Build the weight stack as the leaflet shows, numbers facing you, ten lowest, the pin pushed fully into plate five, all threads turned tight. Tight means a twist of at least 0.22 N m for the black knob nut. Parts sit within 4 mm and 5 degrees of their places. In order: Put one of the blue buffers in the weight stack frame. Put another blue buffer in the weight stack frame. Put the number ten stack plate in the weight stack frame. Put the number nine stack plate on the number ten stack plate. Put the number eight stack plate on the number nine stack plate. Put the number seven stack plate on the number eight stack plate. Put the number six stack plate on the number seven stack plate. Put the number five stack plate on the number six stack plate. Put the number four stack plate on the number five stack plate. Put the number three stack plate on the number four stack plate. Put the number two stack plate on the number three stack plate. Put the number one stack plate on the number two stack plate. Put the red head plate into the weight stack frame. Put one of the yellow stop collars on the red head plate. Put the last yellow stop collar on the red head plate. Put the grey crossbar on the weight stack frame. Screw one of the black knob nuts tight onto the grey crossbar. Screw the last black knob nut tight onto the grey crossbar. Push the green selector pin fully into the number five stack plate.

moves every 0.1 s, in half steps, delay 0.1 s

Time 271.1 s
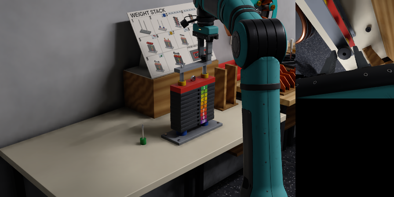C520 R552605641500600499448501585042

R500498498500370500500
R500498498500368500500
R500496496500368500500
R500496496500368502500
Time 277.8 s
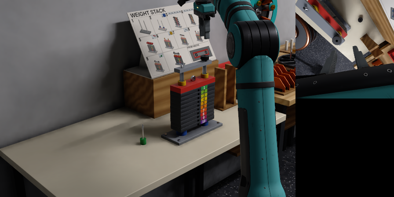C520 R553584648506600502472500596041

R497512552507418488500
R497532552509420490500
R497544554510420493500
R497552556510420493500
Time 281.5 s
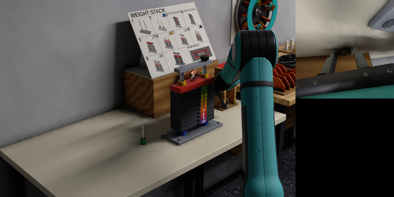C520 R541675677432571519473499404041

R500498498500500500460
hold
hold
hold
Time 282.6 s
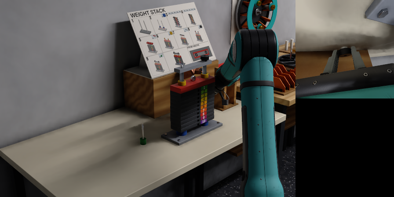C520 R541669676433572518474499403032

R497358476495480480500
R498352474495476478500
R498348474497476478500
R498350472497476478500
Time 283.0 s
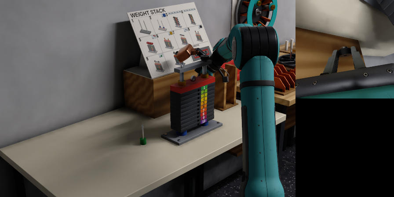C520 R541646673440579509485500401032

R496350466499474480500
R493354451499472484500
R488360435500470492500
R481372415500470502500
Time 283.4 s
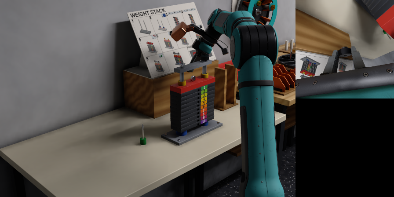C520 R540621668449586500500500400032

R476384396497468512500
R471398378495466520500
R468412368492466526500
R468428364492466528500
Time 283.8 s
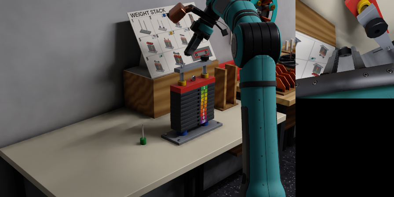C520 R536601652447584490519500402032

R468444366490468527500
R469484374491470523500
R470524390491476517500
R477552420493482512500
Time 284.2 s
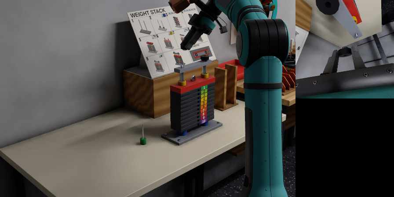C520 R531591629438575475537500407032

R485556451
R493540478
hold
hold
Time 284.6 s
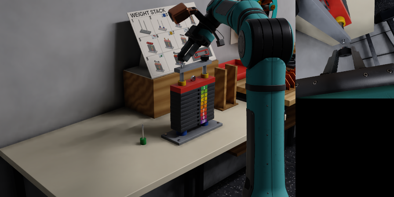C520 R528600619437571468545500411032

hold
hold
R500502498
R500508498
R502512498
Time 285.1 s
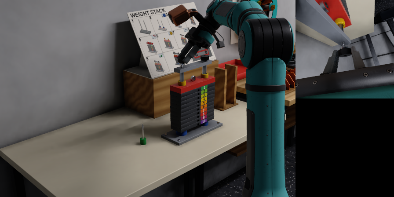C520 R528601619437571468545500410032

R500512496
R500510496
R500496498
hold
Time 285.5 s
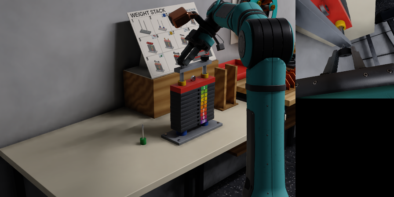C520 R528603619436570468544500410032

hold
R500496496
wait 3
R500498498
R500500498
R500502498
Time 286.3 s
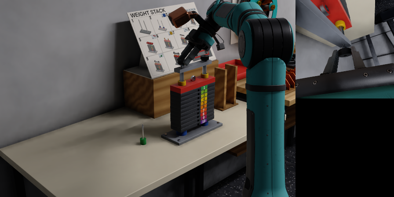C520 R528602619437571468545500410032

R500504496
hold
hold
hold
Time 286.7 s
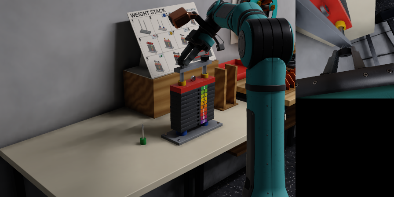C520 R528603619436570468544500410032

R502498496
R502500496
hold
R502502496
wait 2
R500502498
hold
R498502500500502500500
hold
R500502500500504500500
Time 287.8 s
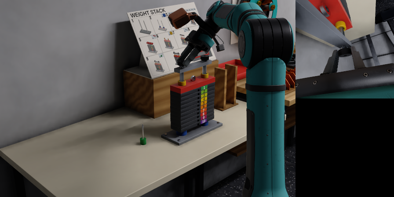C520 R528603619436570469544500410032

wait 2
R500502498
hold
R498502498
R496502500
hold
R498502502
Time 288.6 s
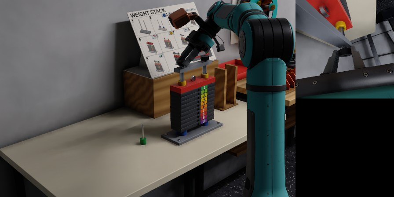C520 R528603619436570469543500410032

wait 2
R498502504
R500502504
hold
R502504500500500498500
R502504496500496498500
R502502492500494498500
R503502488500494498500
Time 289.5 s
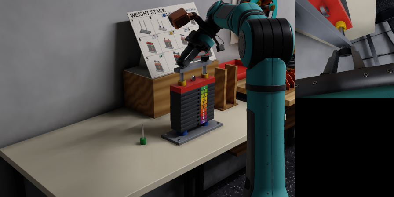C520 R528603619436570468544500410032

hold
R501502488
R500496496500500500500
hold
hold
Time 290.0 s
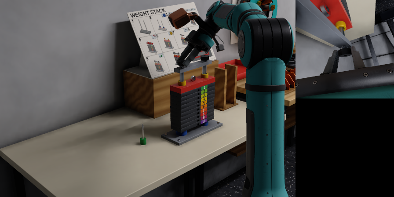C520 R528603619436570468545500411032

hold
hold
R500498496
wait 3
R500498496500500500516
hold
hold
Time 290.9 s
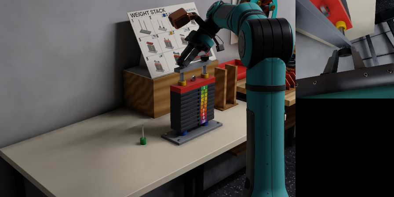C520 R528603619436570468545500411033

R498496498
hold
R500494498505500490500
R500494496511500479500
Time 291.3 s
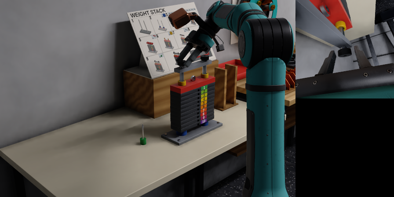C520 R528603619436570468545500411048

R500496494525500453500
R500500494536498428500
R500500496545494413500
R502496498549488413500
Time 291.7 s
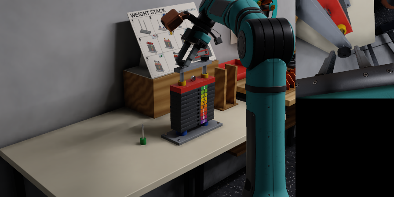C520 R528603618454586477545500411048

R504494500544464434500
R504494500532434460500
R502496500517406481500
R500500500508390492500
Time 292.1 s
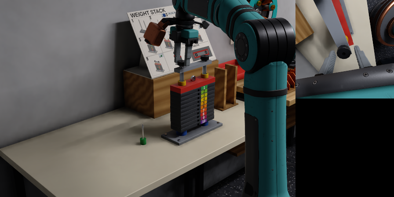C520 R528603619496600498561501421048

R500500498502384498500
R500500496500388500500
R500502496500408500500
R500506496500434500500
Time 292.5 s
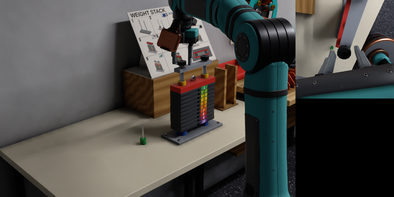C520 R529603619500600500597500476048

R500504498500464498500
R500502498500484498460
R498498498500496500460
R498498496500500500462
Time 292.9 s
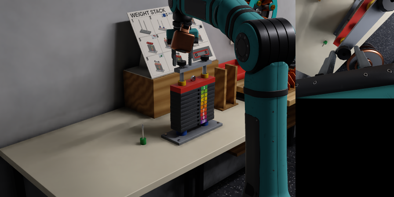C520 R529605619500600500600500506038

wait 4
R502500496
hold
hold
R502500496500546500500
R500500496500592500500
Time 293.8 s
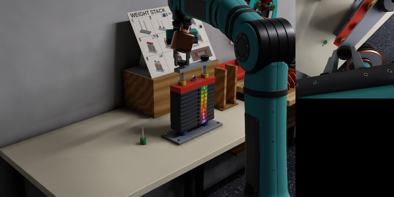C520 R528605619500600500600500506032

R500500496500628500500
R502500496500638500500
R502500496500640500500
R502500496500640500500
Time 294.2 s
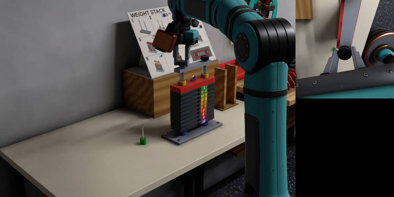C520 R528605619500600500585500447032

R502500496500640500500
R504500496500642500500
R504500496500642500500
R504500494500640500500
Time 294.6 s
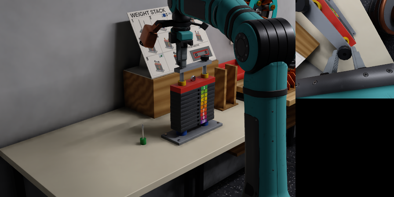C520 R528605619500600500518500402032

R504500494500640500500
R504500494500640500500
R504500494500642500500
R504500492500642498500
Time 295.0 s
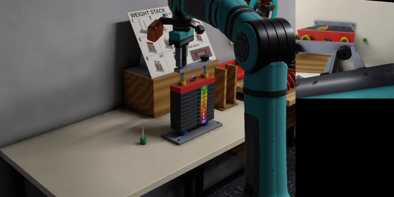C520 R528605619499600500439500421032

R502500492500640498500
R502498492498640498500
R502498492498640500500
R502498492498640500500
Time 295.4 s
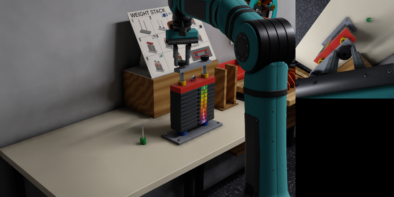C520 R528605619500600501400500492032

R502498492498640500500
R500498492498640500500
R500498492498642500500
R500498492498642500500
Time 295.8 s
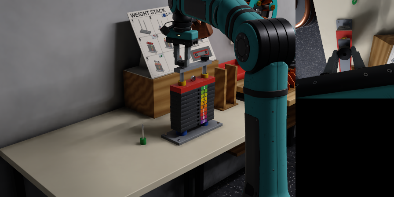C520 R528605619500600501427500568032

R500498492500640502500
R500498494500640502500
R498498494500640502500
R498498494500640502500
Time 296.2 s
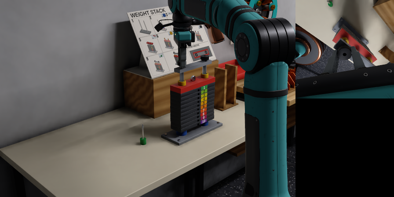C520 R529605619500600501501499600032

R498498494500640502500
R500498496500634502500
R500498496500596500500
hold
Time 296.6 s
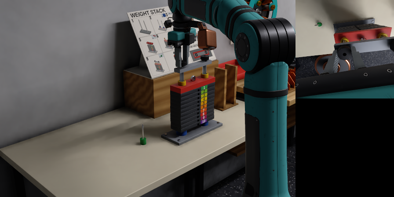C520 R528605619500600500574500567032

hold
hold
R500498496500502500500
hold
hold
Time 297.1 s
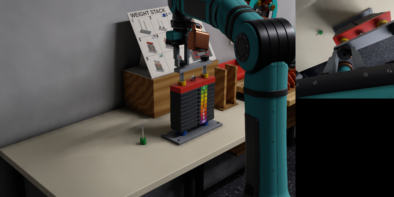C520 R528605619500600500587500550032

R500498496500454500510
R500498496500408500500
R500498496500372500500
R500498498500364500500
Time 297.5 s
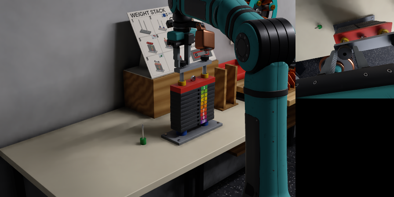C520 R529605619500600500567500574042

R500498498500362500500
R500496498500362500500
R498496498500360500500
R498496498502360500500
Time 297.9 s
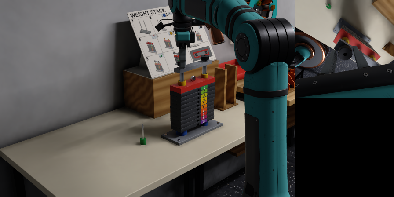C520 R529605619500600500491500600042

R500498496502360500500
R500498496502362500500
R500498496502362500500
R500498498500362500500
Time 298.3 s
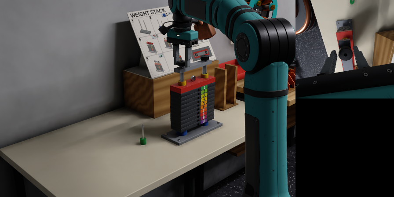C520 R528605619500600500420500560042

R500498498500362500500
R500498498500360500500
R500496496502360500500
R500496496500360500500
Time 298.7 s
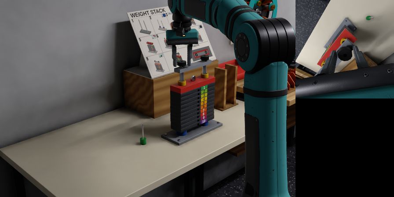C520 R528605619500600500402500481042

R500496496500362500500
R500498498500362500500
R500498498500362502500
R500498498500362502500
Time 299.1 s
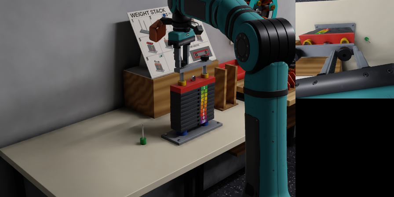C520 R528605619501600500448501415042

R500498498500362500500
R500498498500362500500
R500496498500360500500
R500496498500360500500
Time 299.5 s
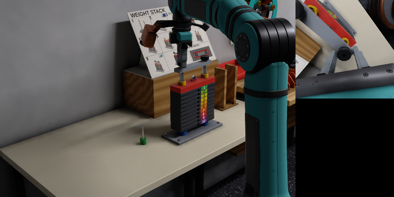C520 R528605619500600501527500404042

R500496498500360500500
R500498496500362498500
R500498496500362498500
R500498498500376498460
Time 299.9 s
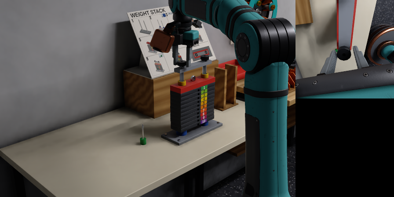C520 R529605619500600501590500456042

R498498498498454500460
R500498498498542500466
R502498496500610500500
R502498496500634500500
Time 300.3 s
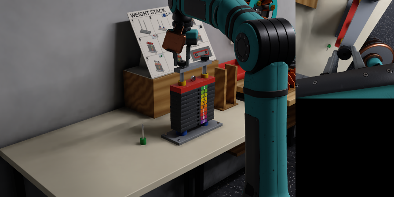C520 R528605619500600500597500474033

R502498496500640500500
R502498496500642500500
R502498496500642500500
R504498496500642500500
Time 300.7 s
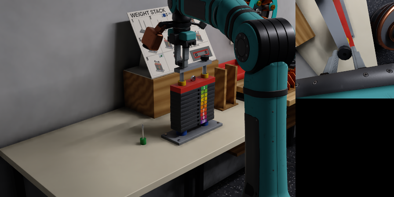C520 R528605619500600500547500412033

R504496496500642500500
R504496494500642500500
R504496494500642500500
R504496494500640500500
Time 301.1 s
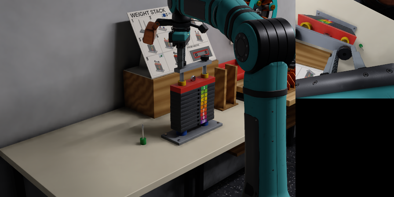C520 R528605619500600500466500406033

R504496494500640500500
R504496492500640500500
R502496492500642500500
R502496492498642500500
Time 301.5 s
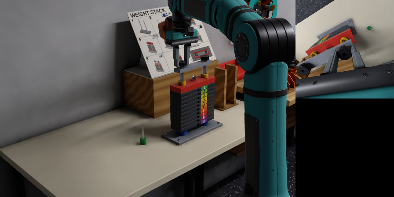C520 R528605619500600501408500461033

R502496492498642500500
R502496492498642500500
R502496492498642500500
R500496492498640500500
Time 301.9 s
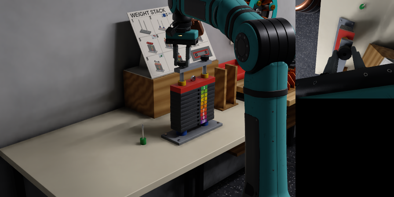C520 R528605619500600501410500543033

R500496492500640500500
R500496492500640500500
R500496492500642502500
R500496494500642502500
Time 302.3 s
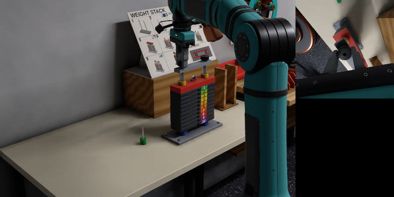C520 R529605619501600500470500595033

R500496494500642502500
R498496494500640500500
R498496494500640500500
R498496496500634500500
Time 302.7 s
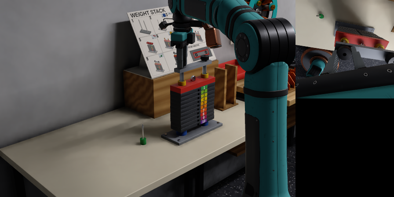C520 R529605619500600500551499586033

R500496496500596500500
hold
R500496496500516500500
hold
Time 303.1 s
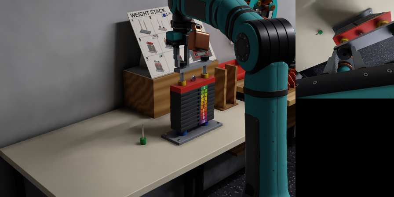C520 R528605619500600500587500550033

hold
R500496496500454500510
R500496496500408500500
R500496498500372500500
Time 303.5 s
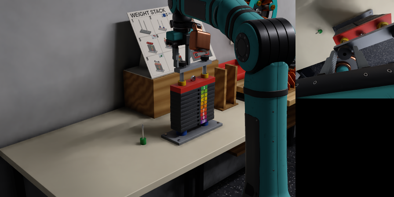C520 R528605619500600500580500560043

R500498498500364500500
R500498498500362500500
R500498496500362500500
R498496498500360500500
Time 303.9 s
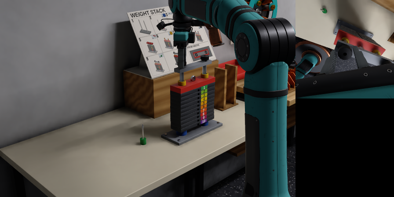C520 R529605619500600500512500599043

R498496498502360500500
R500498498502360500500
R500498496502362500500
R500498496502362500500
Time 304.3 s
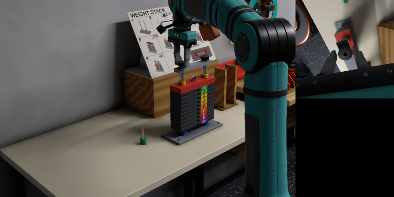C520 R528605619500600500434500575043

R500496496500362500500
R500496498500360500500
R500498498500360500500
R500498498502362500500
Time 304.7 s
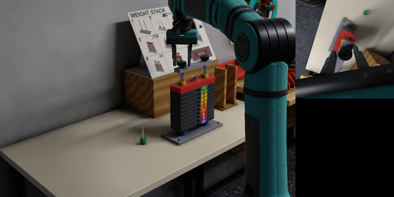C520 R528605619500600500400500502043

R500498496502362500500
R500496496500362500500
R500498498500360500500
R500498498500360500500
